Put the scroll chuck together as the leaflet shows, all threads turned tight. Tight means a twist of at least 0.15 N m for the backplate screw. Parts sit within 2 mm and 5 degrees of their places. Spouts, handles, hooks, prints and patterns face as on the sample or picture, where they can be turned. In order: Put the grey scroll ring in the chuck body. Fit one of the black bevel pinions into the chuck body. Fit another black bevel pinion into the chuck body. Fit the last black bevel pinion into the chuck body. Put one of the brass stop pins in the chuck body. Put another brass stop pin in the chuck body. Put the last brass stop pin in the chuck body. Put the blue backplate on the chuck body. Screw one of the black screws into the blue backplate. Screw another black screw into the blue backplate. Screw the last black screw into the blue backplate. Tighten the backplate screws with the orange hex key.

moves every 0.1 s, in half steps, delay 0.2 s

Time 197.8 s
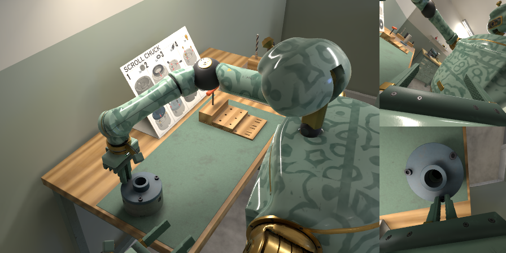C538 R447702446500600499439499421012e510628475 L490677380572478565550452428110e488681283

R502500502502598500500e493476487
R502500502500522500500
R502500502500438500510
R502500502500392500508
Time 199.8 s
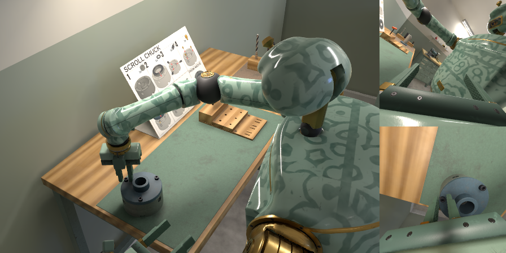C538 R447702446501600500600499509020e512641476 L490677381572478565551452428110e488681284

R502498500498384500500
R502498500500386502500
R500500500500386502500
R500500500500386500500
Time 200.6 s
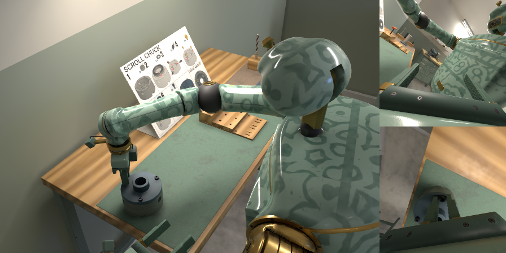C538 R447702446500600500482500598020e513648475 L490677381572478565551452428110e488681284

R500500500500474500500
hold
R502498500
R502498498500508500480e498492502
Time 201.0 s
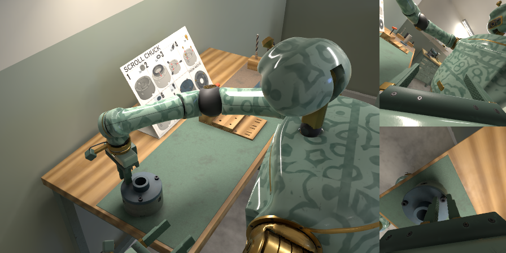C538 R447702446500600500436500577020e514651474 L490677381572478565551452428110e488681284

R500498500500546500500e498486504
R502500498500588500500
R502500500500612500500
R502500500500614500500
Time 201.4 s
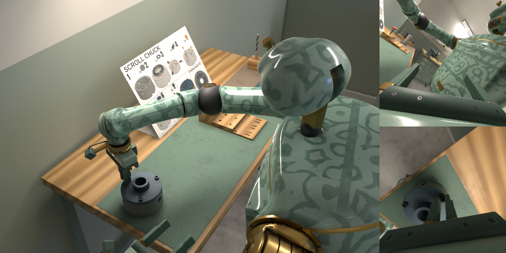C538 R447702446500600500446500584012e513649475 L490677381572478565551452428110e488681284

R502500500500616500500
R502500500500616500500
R502500500500614500500
R502500500500614500500
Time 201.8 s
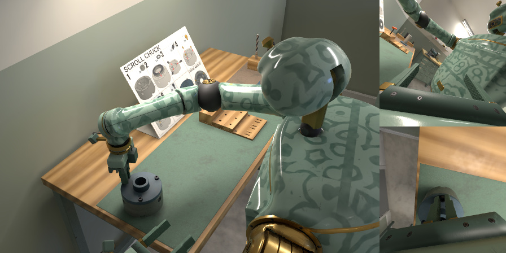C538 R447702446500600500525500597012e513646476 L490677381572478565551452428110e488681284

R502500500500614500500e496476502
R502500500500616500500
R502500500500614500500
R502500500500614500500
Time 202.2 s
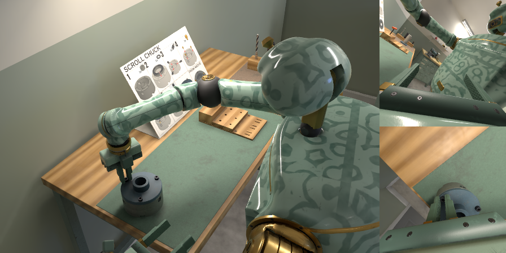C538 R447702446500600499588500547012e513642476 L490677381572478565551452428110e488681284

R502500500500614500500
R502500500500614500500
R502500500500614498500
R502500500500614498500e494476497
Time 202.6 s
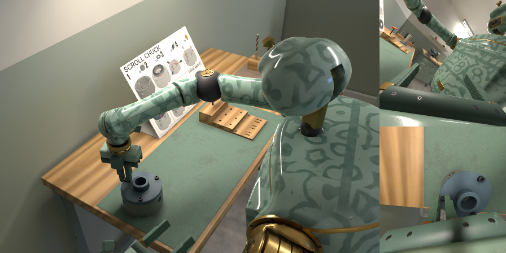C538 R447702446500600499594500466012e512639477 L490677381572478565551452428110e488681284

R502500500502616500500
R502500500502614500500
R502500502500614500500
R502500502500616500500
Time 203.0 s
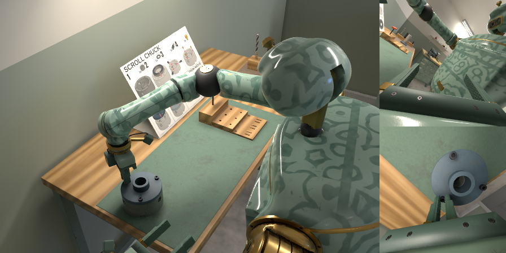C538 R447702446500600499538499407012e511634476 L490677381572478565550452428110e488681284

R502500502500614500500
R502500502500614500500e495472492
R502500502500614500500
R502500502502614500500
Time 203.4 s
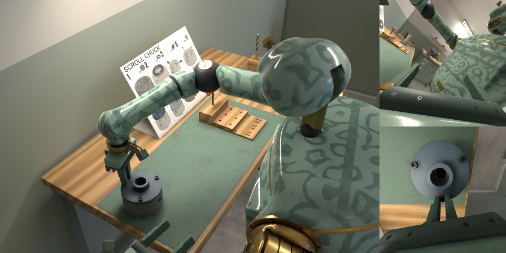C538 R447702446500600499457499410012e511630476 L490677380572478565551452428110e488681283

R502500502502614500500
R502500502500608500500
R502500502500570500500
hold
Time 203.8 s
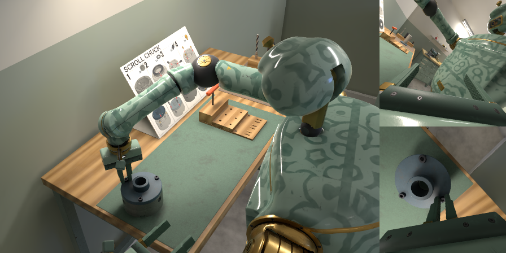C538 R447703446500600499404499471013e510625474 L490677380572478565551452428110e488680284

hold
hold
hold
R502498500500500500510
hold
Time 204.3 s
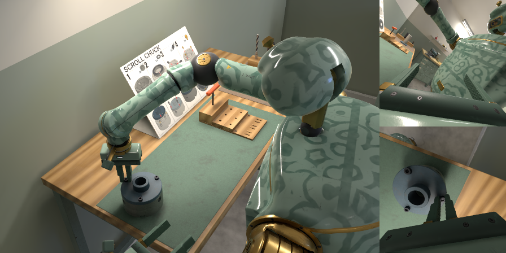C538 R447703446499600499400499502012e510623473 L490677381572478565551452428110e488680284

hold
hold
R500486500
R500464500
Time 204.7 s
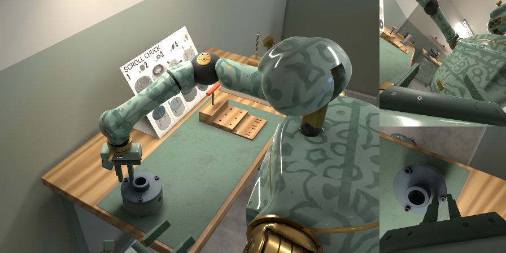C538 R447703446499600499400500502022e510623473 L490677381572478565551452428110e488680284

R507452509500490500540
R518454522500472500540
R534466545500448498540
R551478568500424498540e551494568
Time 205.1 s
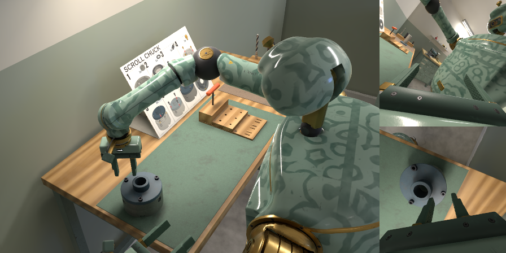C538 R448696447499600499400499497057e511620475 L490677380572478565551452428110e488680284

R562488583500408498522e566502578
R565488590500398500500e572510578
R567488592500394500500
R569490592500394498500
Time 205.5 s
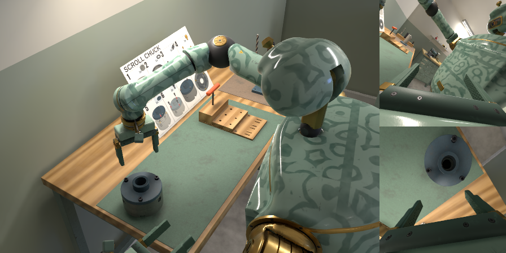C538 R458691462500600499418499443104e521618488 L490677381572478565551452428110e488681284

R569490592500396498500
R567490592500396498500
R567490592500394498500
R569490594500394498500
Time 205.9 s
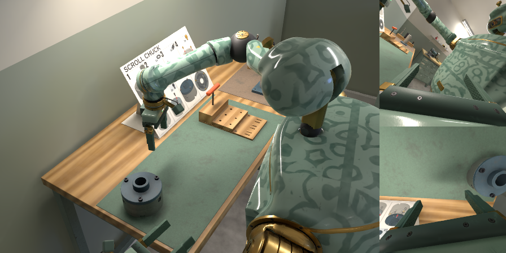C538 R472689481499600499480499402104e538622503 L490677381572478566551452428110e488681283

R569488592500394498500
R567488592500394498500
R567490592500394500500
R567490592500394500500
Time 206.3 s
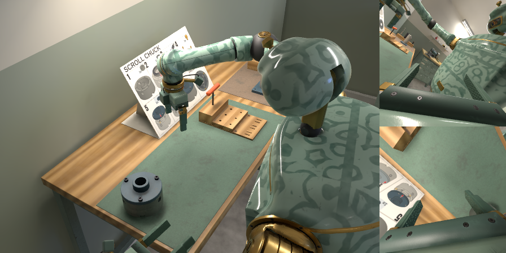C538 R486686501500600499555499416104e556626511 L490677381572478566551452428110e488681283

R567488592500396500500
R565488590500396500500
R565488592500394500500e552500501
R567488592502392500500
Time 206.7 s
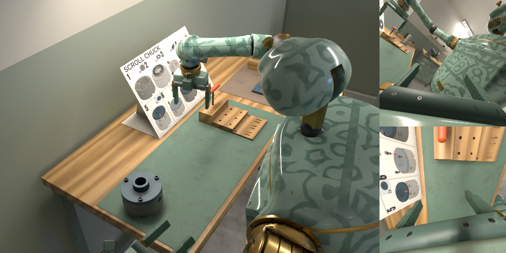C538 R500684521500600499597500477104e570630514 L490677381572478565551452428110e488681283

R567488590502394500500
R564490588500398500500
R556496579500410500500
R544508560500430500500
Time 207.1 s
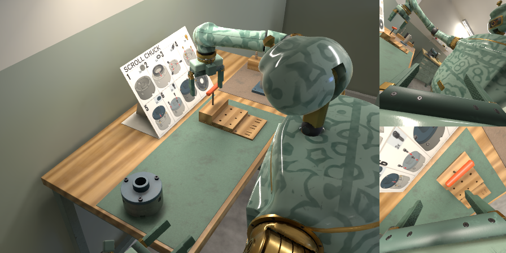C538 R514682541500600500586500551104e580630514 L490677381572478565551452428110e489680284

R528518538502454500500
R512520517502478500500
R502516504
hold
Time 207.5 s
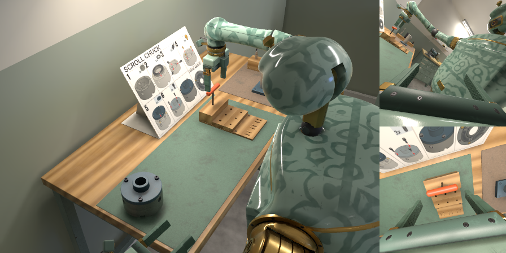C538 R521684552500600500555500583104e583631514 L490677381572478565551452428110e489680284

hold
hold
hold
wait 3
R490512503
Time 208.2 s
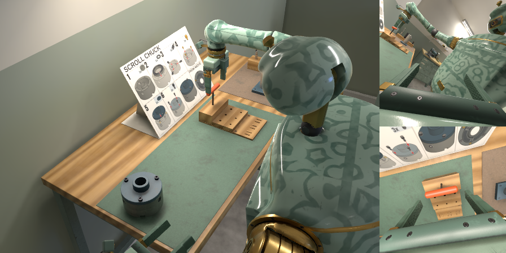C538 R521686552500600500555500584104e583632514 L490677381572478565551452428110e488680284

R482526506
R486534505
R494532503
R500520500
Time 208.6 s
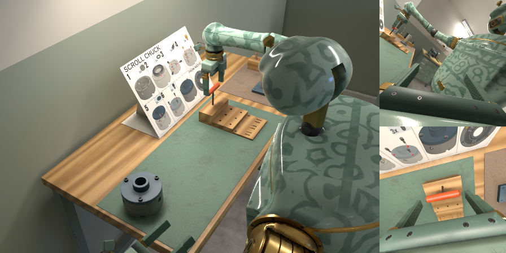C538 R519689553500600500555500584104e581633514 L490677381572478565551452428110e489680284

R502506500
hold
hold
R500498500500502500460
R500498500500502500460
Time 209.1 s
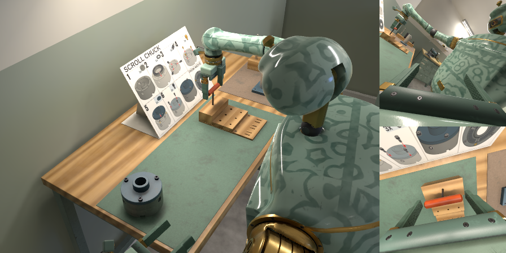C538 R519693553500600500555500584104e580634514 L490677381572478565551452428110e489680284

R500498500500500500460
R502500498500500500490
R502500498500500500490
R502500500500500500490
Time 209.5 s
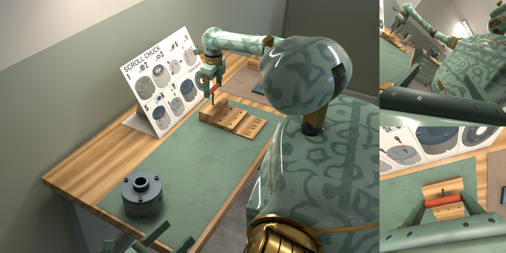C538 R519693553500600500555500583083e579634514 L490677381572478565551452428110e489680284

R500500500
hold
hold
hold
hold
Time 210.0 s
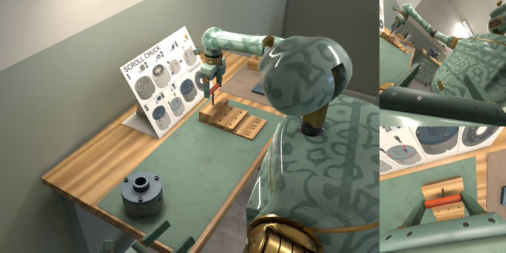C538 R519693553500600500555500583083e579634514 L490677381572478565551452428110e489680284

R500480500
R500458500
R500446500
R502442498
R500432498
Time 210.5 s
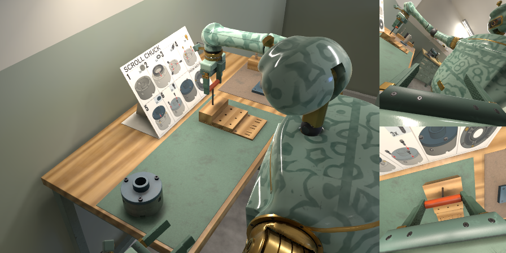C538 R519687553500600500555500583083e580633514 L490677381572478565551452428110e488680284

R497424492
R482436461e500478500
R467458429e502482500
R457480408e496488500
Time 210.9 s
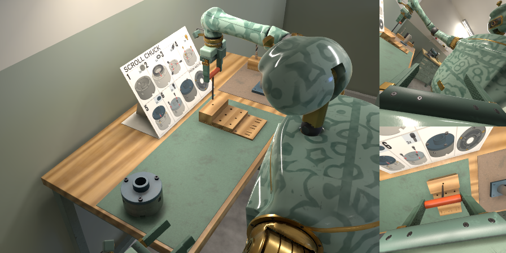C538 R518673552500600500555500583083e579630514 L490677381572478565551452428110e488680284

R452492400
R452498396
R454500396
R452500396
